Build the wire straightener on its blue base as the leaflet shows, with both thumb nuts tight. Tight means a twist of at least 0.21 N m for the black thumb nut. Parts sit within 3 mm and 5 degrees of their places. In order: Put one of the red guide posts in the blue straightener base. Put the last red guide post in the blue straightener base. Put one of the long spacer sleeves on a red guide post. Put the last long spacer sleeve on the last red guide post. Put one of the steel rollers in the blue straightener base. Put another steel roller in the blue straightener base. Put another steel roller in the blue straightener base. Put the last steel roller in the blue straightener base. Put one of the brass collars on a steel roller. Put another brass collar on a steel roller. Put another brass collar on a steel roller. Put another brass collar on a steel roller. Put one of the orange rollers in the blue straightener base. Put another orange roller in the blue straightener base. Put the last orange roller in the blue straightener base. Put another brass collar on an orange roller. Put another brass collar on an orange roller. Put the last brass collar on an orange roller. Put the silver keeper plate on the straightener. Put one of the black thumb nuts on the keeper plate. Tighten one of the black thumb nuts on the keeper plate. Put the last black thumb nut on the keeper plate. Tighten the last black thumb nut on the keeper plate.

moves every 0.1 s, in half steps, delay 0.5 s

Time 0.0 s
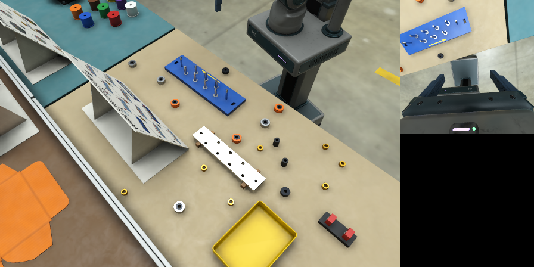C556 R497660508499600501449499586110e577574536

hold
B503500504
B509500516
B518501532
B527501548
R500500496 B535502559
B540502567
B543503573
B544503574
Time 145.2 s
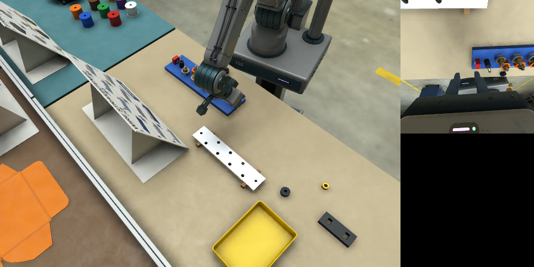C556 R519693414534586537428499569034e533591456

R583508407498520500500
R586510409498520500500
R588514411500520500500
R590518415500518500500
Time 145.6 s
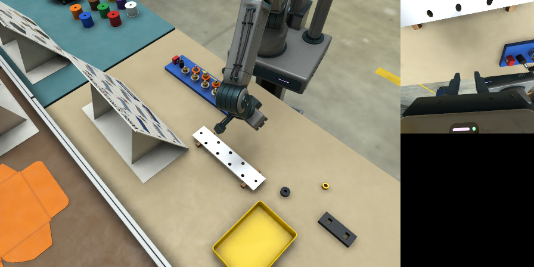C556 R535694393539587531439499579034e537597446

R590522417498518500500
R593528423498518500500
R588542431498516500500
R579554442498514498500
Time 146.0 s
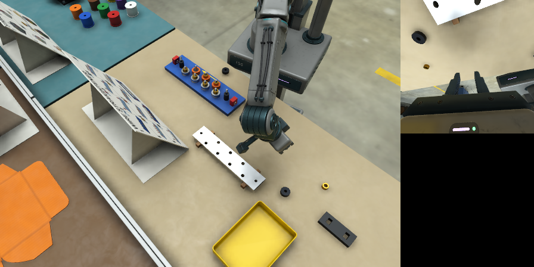C556 R553695373543587525450499587034e542605436

R551556465
R525548484498504500500
R506528495
R500512498
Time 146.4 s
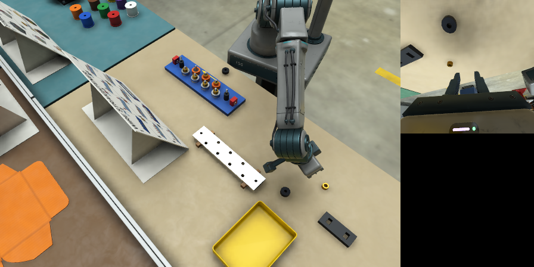C556 R573700356546587520462499592034e550615426

hold
hold
hold
hold
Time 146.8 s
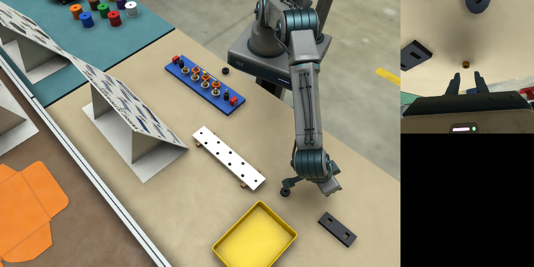C556 R585710348547587516468500595034e555625420

R500514502
R500528502
R502526500
R500512500500500500466
hold
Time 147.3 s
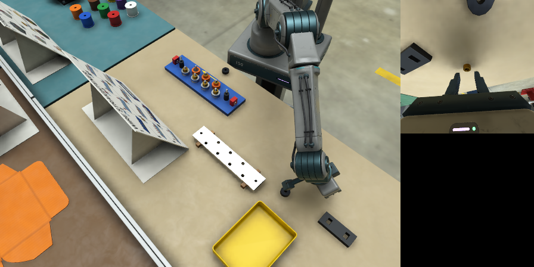C556 R585712347547587516468500595034e555626419

hold
hold
R500496500
R496476502
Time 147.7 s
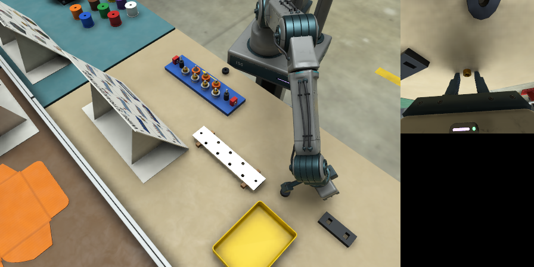C556 R585716347547587516468500595029e555628418

R487452507
R460434526
R432432545500502500500
R412442563
R405456576
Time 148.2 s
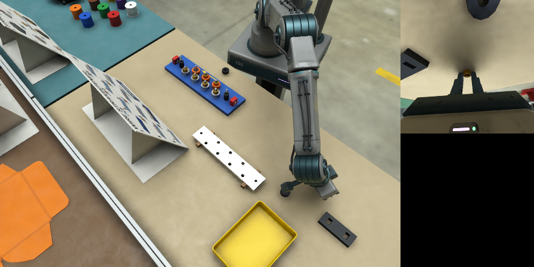C556 R585716348547587516468500595018e555628418

R403468582502502500500
R404474586
R406480588
R410484591
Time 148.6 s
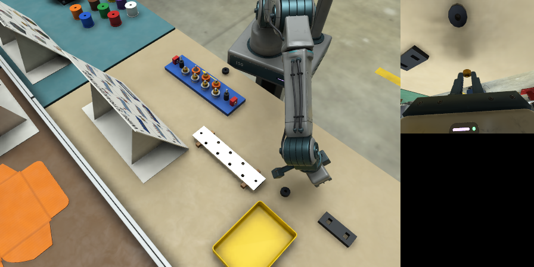C556 R575703354547587515469501595018e552617424

R411486593500502500500
R411488595
R413490597
R415494597502500500500
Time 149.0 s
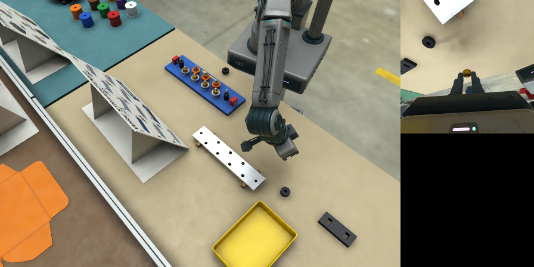C556 R555696371548587514470500596018e543603437

R417494599
R420496602502502502500
R422496602
R422498604500502500500
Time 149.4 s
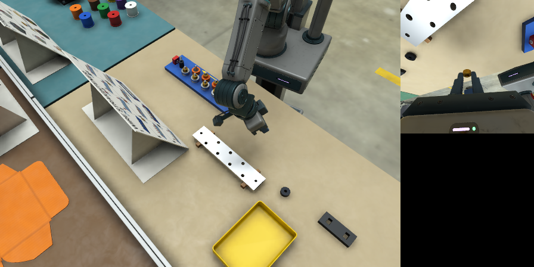C556 R536693391548587513472501596018e536594450

R424498604
R426500606
R430502607
R432504609502502502500
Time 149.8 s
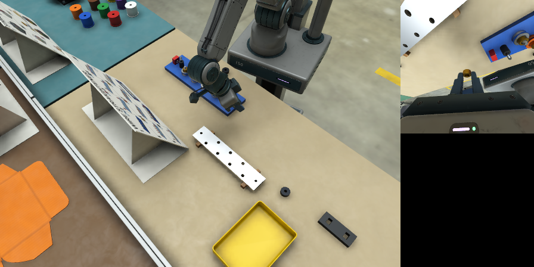C556 R519692412548587514473500596018e532588460

R434506611
R438510611500502500500
R442518610
R450524603
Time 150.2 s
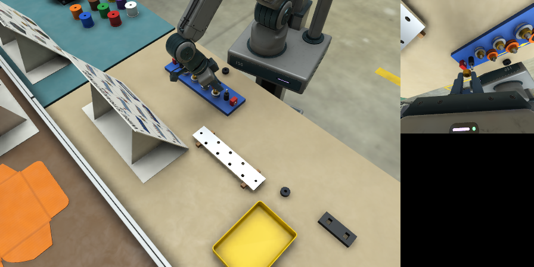C556 R503692434549586513473501596018e528585470

R469528575
R484528542
R494522519
R497512508500500502500
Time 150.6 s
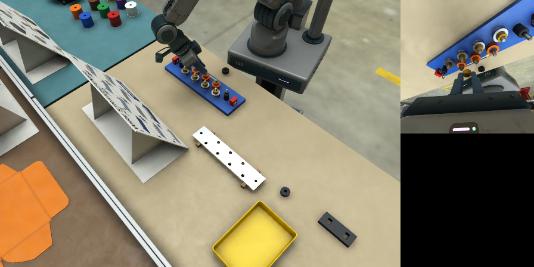C556 R490693458549586512475501597018e523585477

hold
R500500500
hold
hold
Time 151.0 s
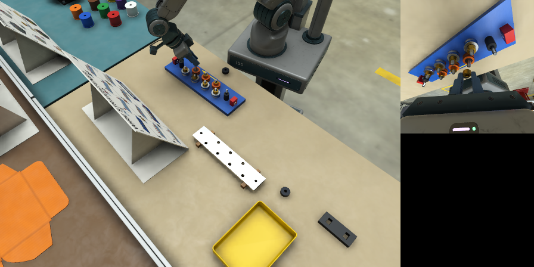C556 R484699472549586513475500597018e517586479

R502504502
R502508502
R500510502
R500512500
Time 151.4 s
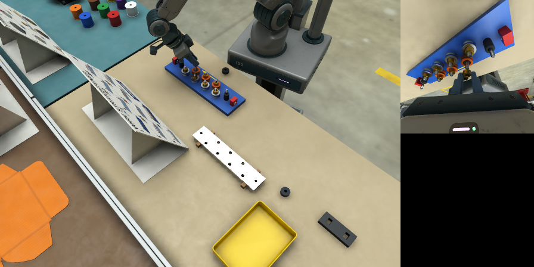C556 R484700472548587513475500597018e516587479

R500514500
R500514500
R500508500
hold
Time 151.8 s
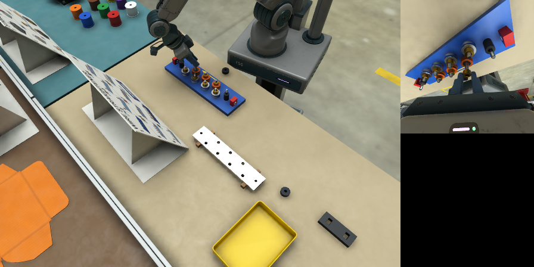C556 R484701472548587512475500597018e516587479

R500500500
hold
R500502500
R500514500
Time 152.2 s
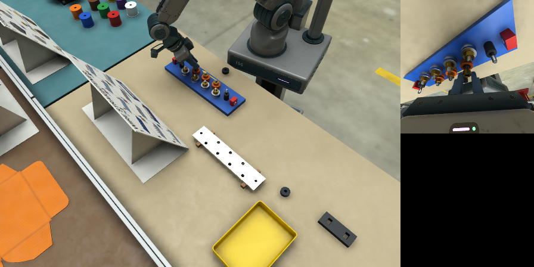C556 R484704473548587513475500597018e514588478

R500524500
R500522500
R500510500500500500515
R500506500500500500506
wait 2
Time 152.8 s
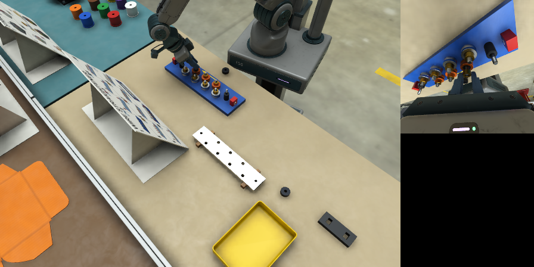C556 R484705473548587513475500597018e514589478

R500496500
R500478500
R502458498500498502500
R506452481498486504500
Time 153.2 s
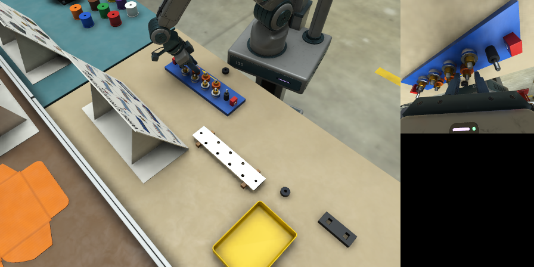C556 R484708473549586513475500597025e512590477

R512462459497468508540
R519476424495446513540
R524484399491430515537
R527492385487422515500
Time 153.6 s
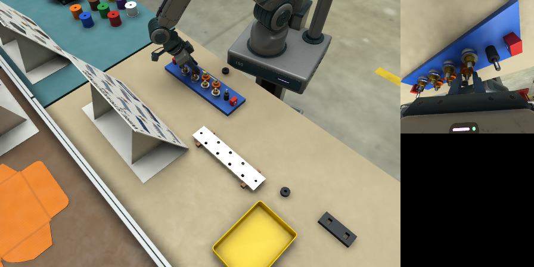C556 R484707473549586513475500597025e513590477

R529496381485420515500
R528498377483420514500
R530500373481422510500
R530504373480424506500
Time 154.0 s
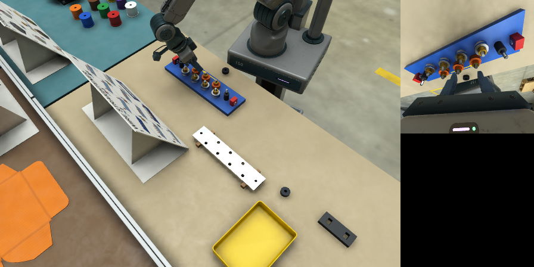C556 R486699464540589520454500589063e521585477

R532504372480424504500
R534506372480426502500
R534508372480426500500
R534512372480428496500
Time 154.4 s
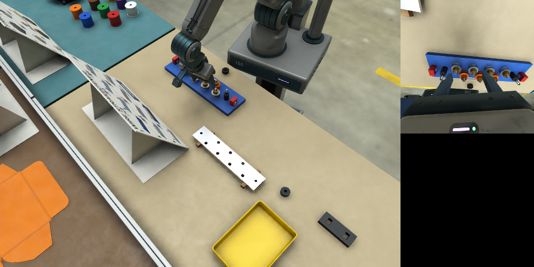C556 R492697439515595527413500549070e530584471

R534516372481430494500
R532528378483436492500
R531538390485444491500
R521546426489462495500
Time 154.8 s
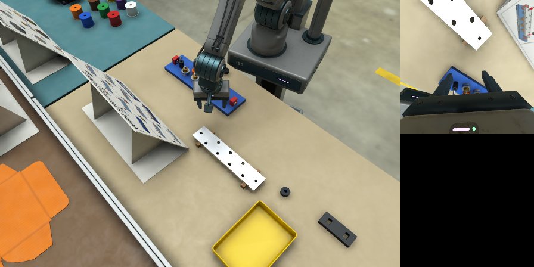C556 R499698411499598518400500496070e532587463

R510546461496480496500
R503530488498494498500
hold
hold
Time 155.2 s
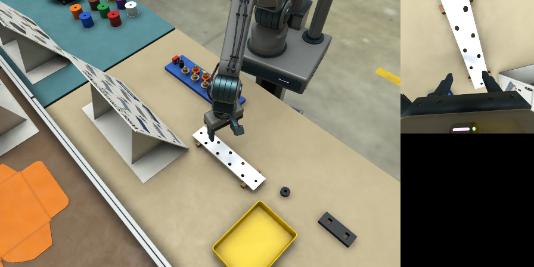C556 R506701385497600505415500447070e528594453

R498500502500500500500
R498504500
R498516500
R498528500
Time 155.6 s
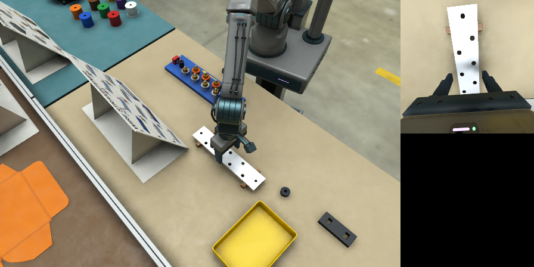C556 R509710374500600501427500432070e525602445

R498526500
R498512500500500500460
R500502500500500500460
R500500500500500500460
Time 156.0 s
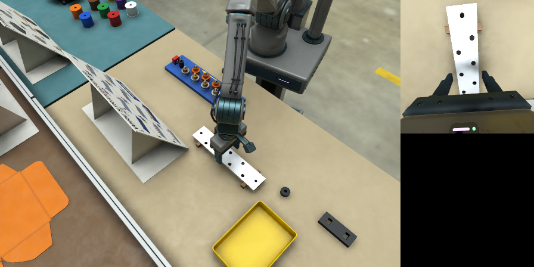C556 R509710374500600500427500432070e525602446

R500500500500500500490
R500496500500500500490
R498476504500500500490
R495450513
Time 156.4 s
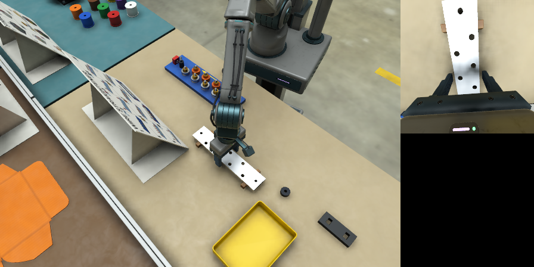C556 R509715374500600500427500432068e524604444

R484428542
R473422573
R463434598
R459452611500498500500
R455468617
